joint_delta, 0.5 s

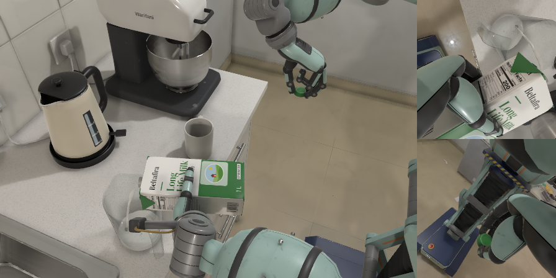R joints 107 -5 -102 54 140 -113 -126, 480 48 250, -1 0 -100, -99 -15 1, 18, tips 13 29 124, 24 62 125, 6 63 125, -10 43 56. L joints 102 68 -113 76 144 -59 100, 614 370 186, 38 -92 -10, 0 -11 99, 53, tips 14 -1 126, 21 -70 126, 4 -70 126, -13 -70 123. Torso joints 468. Camera 412 740 761, 28 -64 -71, -92 -40 0

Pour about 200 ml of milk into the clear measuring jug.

R501502500503500501501485t504526490i498487495m500485493r500500500 L507499498504493496513485t503454495i499530488m501518492r501510497
